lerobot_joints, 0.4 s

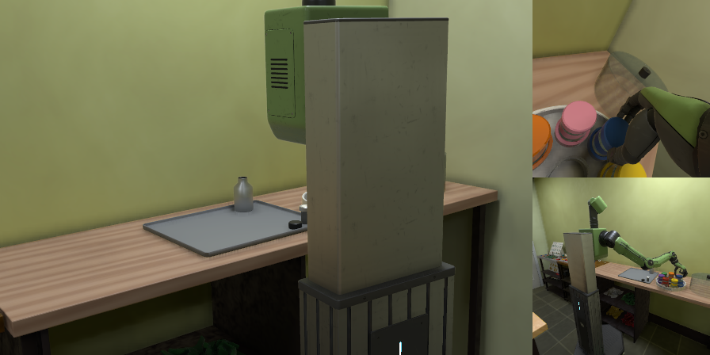R joints 37 36 62 -80 53, 572 -560 119, 0 0 -100, 34 -94 0, 53, tips 15 13 124, 24 80 125, 6 81 125, -10 43 56. Torso joints 796. Base. Camera -904 696 496, 84 -50 -21, -52 -85 -3
{"j1.pos": 36.6, "j2.pos": 36.5, "j3.pos": 61.6, "j4.pos": -80.0, "j5.pos": 52.8, "grip.pos": 55, "thumb_x.pos": 14.9, "thumb_y.pos": 12.8, "thumb_z.pos": 124.4, "index_x.pos": 24.0, "index_y.pos": 80.3, "index_z.pos": 125.5, "middle_x.pos": 6.1, "middle_y.pos": 80.6, "middle_z.pos": 125.4, "ring_x.pos": -10.4, "ring_y.pos": 42.8, "ring_z.pos": 55.8, "t1.pos": 796.4, "forward.pos": 0.0, "left.pos": 0.0, "turn_left.pos": 0.0}

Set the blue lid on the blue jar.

{"j1.pos": 37.2, "j2.pos": 37.0, "j3.pos": 59.2, "j4.pos": -77.8, "j5.pos": 52.3, "grip.pos": 39, "thumb_x.pos": 16.0, "thumb_y.pos": 34.8, "thumb_z.pos": 120.3, "index_x.pos": 23.0, "index_y.pos": 68.1, "index_z.pos": 123.6, "middle_x.pos": 6.2, "middle_y.pos": 69.0, "middle_z.pos": 123.1, "ring_x.pos": -10.6, "ring_y.pos": 42.0, "ring_z.pos": 56.5, "t1.pos": 796.4, "forward.pos": 0.0, "left.pos": 0.0, "turn_left.pos": 0.0}
